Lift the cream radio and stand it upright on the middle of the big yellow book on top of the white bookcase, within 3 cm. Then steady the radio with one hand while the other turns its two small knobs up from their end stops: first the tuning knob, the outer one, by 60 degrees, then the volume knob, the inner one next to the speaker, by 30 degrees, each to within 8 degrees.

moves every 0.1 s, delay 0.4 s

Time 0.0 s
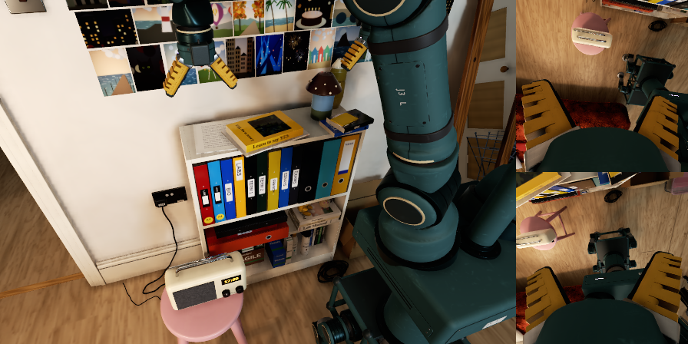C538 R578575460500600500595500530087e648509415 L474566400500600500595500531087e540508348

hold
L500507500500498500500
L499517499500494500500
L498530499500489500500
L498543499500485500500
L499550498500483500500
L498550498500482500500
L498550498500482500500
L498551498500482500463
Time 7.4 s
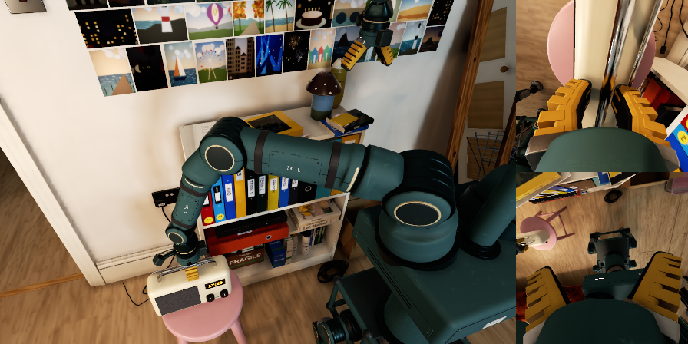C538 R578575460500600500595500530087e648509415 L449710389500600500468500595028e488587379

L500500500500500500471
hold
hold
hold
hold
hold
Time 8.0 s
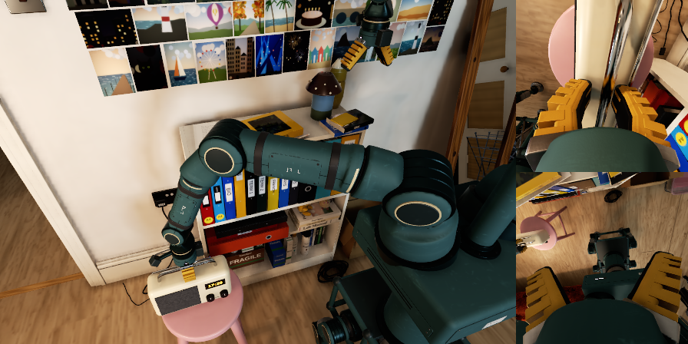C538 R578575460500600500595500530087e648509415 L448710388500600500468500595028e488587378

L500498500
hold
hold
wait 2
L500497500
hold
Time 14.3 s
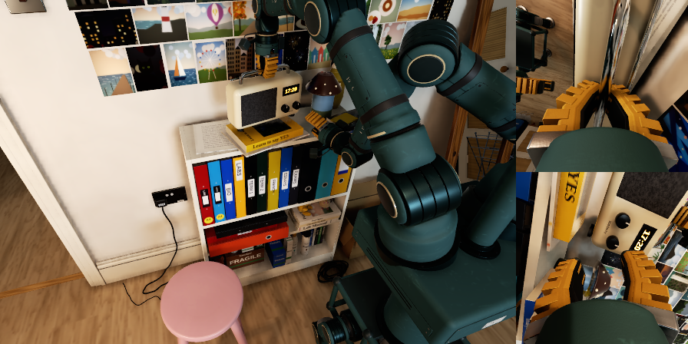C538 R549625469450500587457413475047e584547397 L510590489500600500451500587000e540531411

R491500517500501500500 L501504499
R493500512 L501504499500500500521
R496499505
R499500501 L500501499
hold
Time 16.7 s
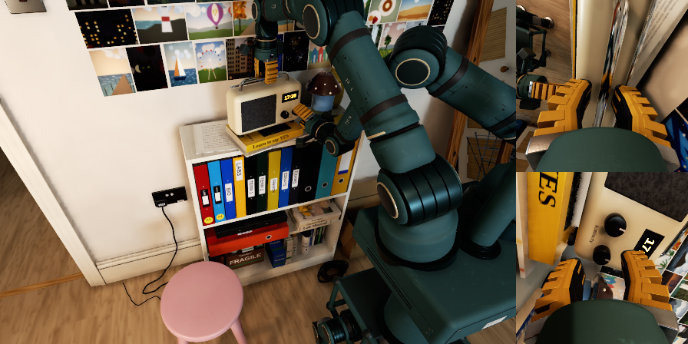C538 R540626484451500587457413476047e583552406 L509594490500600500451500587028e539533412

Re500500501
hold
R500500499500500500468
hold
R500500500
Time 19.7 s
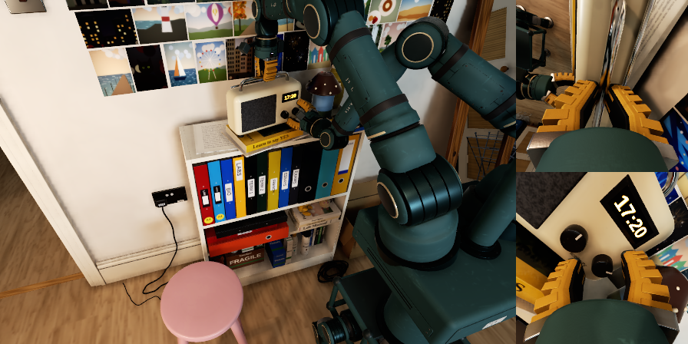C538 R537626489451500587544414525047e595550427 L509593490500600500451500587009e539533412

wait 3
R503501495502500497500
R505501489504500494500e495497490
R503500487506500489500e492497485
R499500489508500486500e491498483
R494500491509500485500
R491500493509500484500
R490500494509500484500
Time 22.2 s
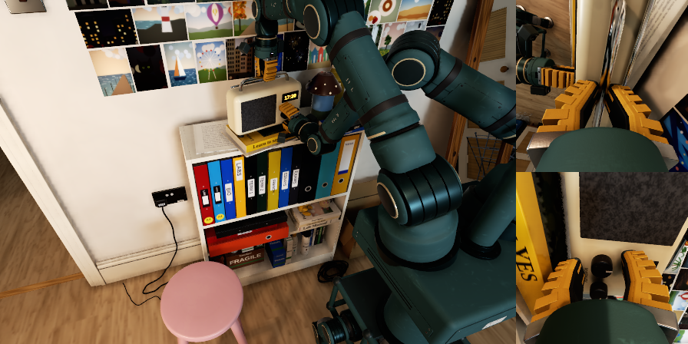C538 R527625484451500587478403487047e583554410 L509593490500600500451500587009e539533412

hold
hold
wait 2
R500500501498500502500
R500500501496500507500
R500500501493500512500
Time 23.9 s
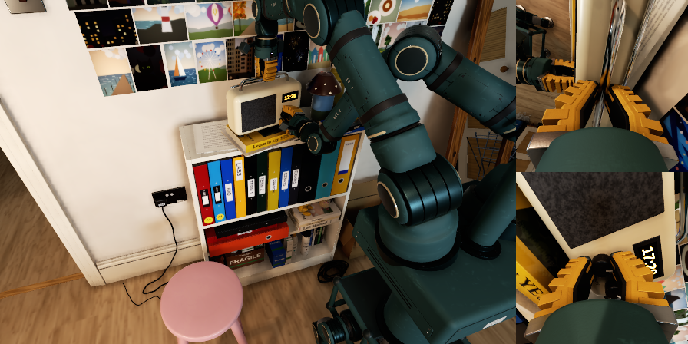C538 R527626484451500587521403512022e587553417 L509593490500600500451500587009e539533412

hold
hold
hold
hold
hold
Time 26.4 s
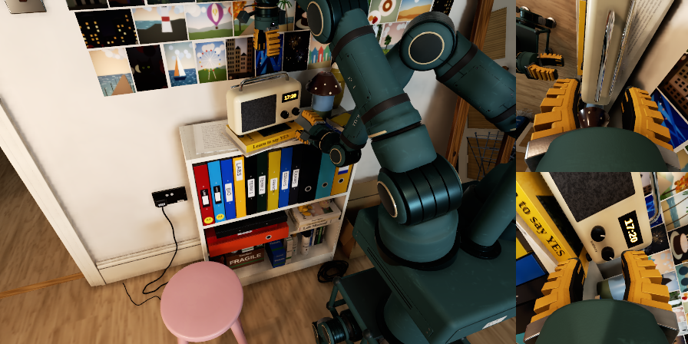C538 R542626468450500587523404514047e590546413 L509571490500600500451500587051e541532412

hold
hold
hold
hold
hold
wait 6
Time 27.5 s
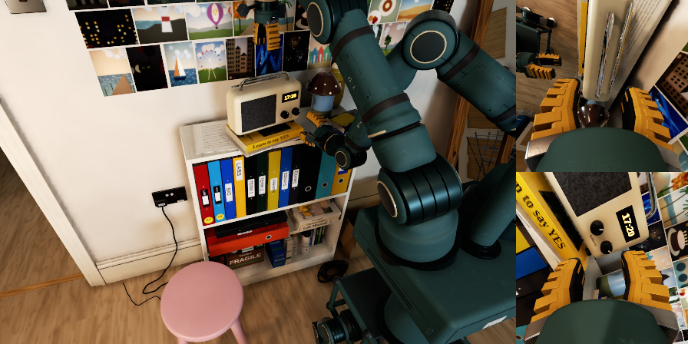C538 R544626466450500587523404513047e590545411 L509568490500600500451500587051e541532413

hold
hold
hold
hold
hold
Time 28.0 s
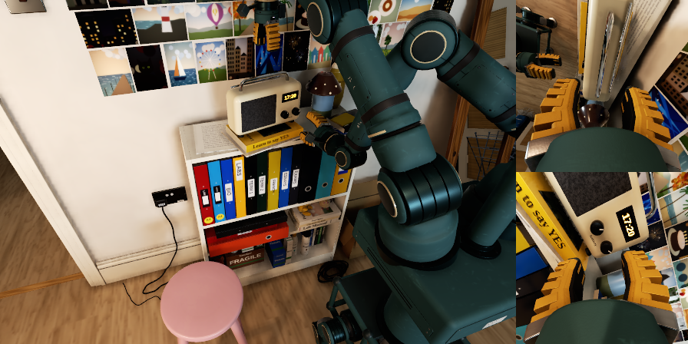C538 R544626466450500587523404513047e590545411 L509568490500600500451500587051e541532413

done
